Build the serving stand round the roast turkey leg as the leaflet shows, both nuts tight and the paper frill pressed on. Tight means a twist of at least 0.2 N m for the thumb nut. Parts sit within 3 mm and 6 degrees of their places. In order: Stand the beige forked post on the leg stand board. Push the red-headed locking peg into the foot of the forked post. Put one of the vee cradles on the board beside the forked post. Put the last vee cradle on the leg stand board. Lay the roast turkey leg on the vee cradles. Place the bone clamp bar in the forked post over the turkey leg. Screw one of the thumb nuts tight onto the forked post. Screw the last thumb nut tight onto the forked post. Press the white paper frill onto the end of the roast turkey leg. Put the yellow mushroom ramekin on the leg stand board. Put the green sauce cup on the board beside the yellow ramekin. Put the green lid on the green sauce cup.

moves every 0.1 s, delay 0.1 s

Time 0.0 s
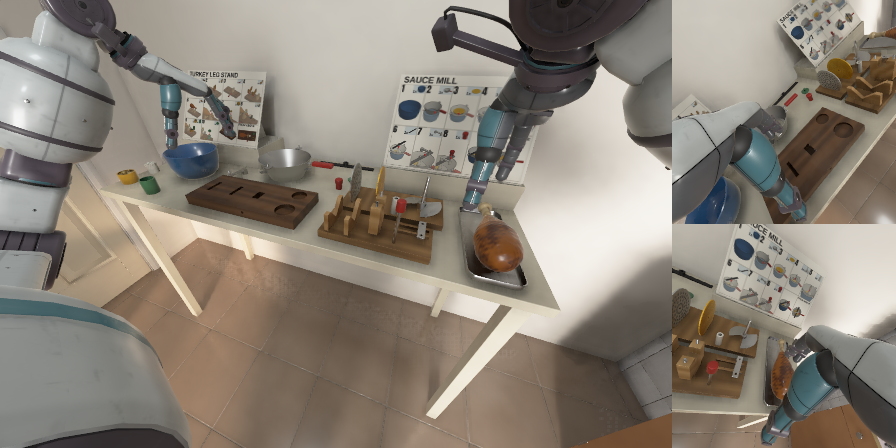C537 R558539334500600500565500576119t521487652i530630654m506630655e623533248 L415537396500600500435500424119t521513652i530370654m506370654e355569321 E541537

hold
B499502503
B497506510
B495512520
B492518531
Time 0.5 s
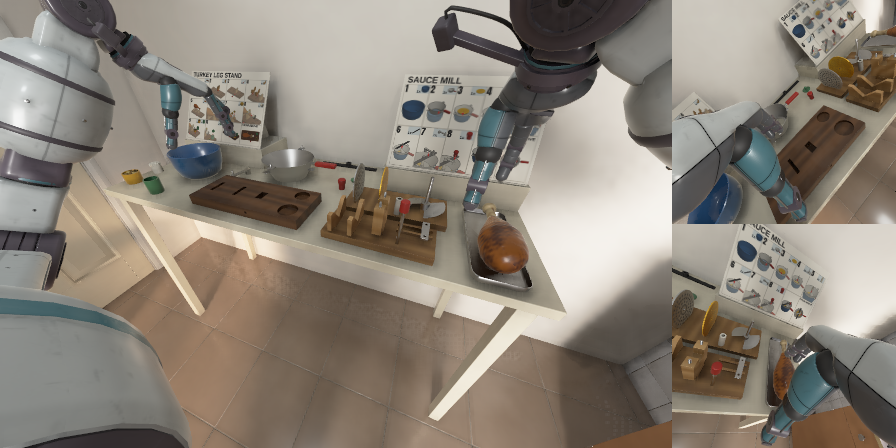C537 R558539334500600500565500576119t521487652i530630654m506630655e623533247 L415537396499600500435499424119t521513652i530370654m506370654e356569322 E541536

B488524540
B485529548
B484533555
B483535560
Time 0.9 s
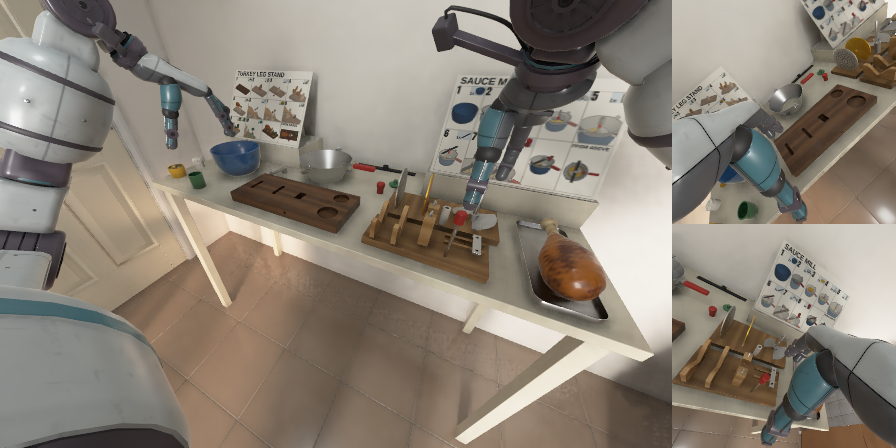C537 R558539334500600500565500576119t521487652i530630654m506630655e625533244 L415537396499600500435499424119t521513652i530370654m506370654e359569322 E541537

B481537563
B480538563
B481537563
B482535560
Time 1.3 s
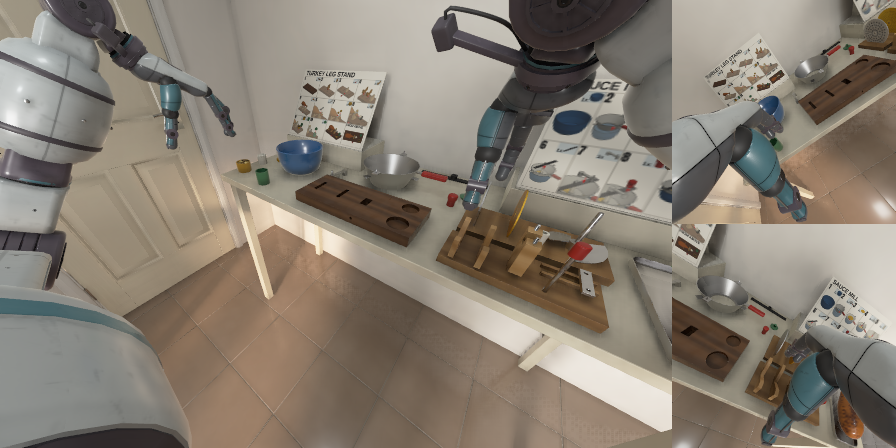C537 R558539334500600500565500576119t521487652i530630654m506630655e626533244 L415537396500600500435500424119t521513652i530370654m506370654e360569322 E541537

B484532556
B486529549
B488525542
B490520533
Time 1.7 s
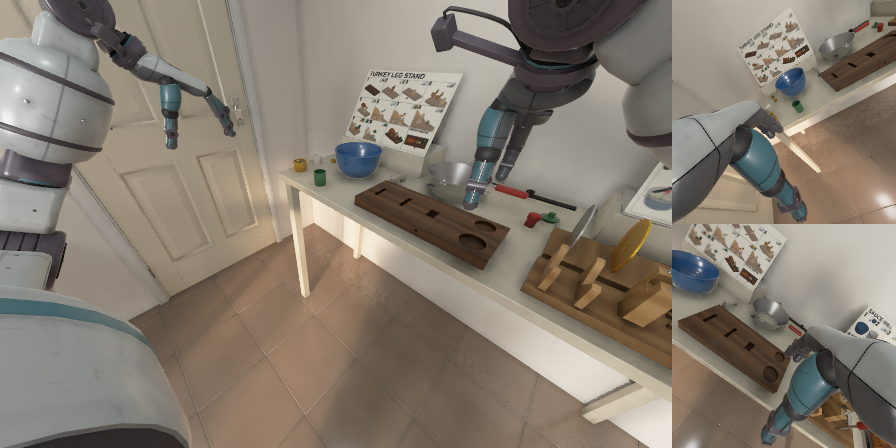C537 R558539334500600500565500576119t521487652i530630654m506630655e625533245 L415537396500600500435500424119t521514652i530370654m506370654e359569322 E541537

B493514523
B497507512
hold
hold
